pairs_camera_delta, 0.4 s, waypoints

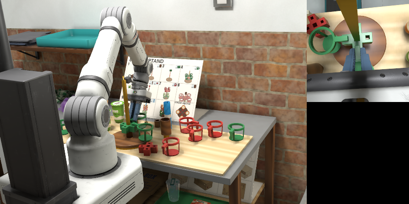R -86 67 1730, -19 97 -13, -86 -10 50, 11. Camera 714, -8 -94 -32

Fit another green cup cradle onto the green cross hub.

position x=+0 y=+3 z=+0 rotation rx=-0.1 ry=-0.2 rz=+0.1 grip=+10
